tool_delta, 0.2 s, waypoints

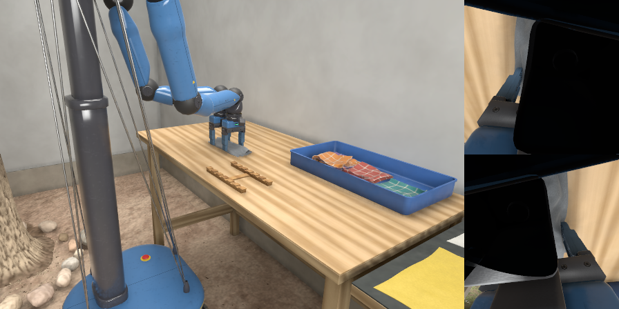R 11 458 1444, -1 100 0, 84 1 54, 74. L -50 460 1537, -1 100 0, -84 0 -54, 73. Base. Camera 478, 0 32 95, 100 -1 0

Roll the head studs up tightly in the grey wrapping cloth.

R500500501500501500505 L500500501500500500508 B500500500
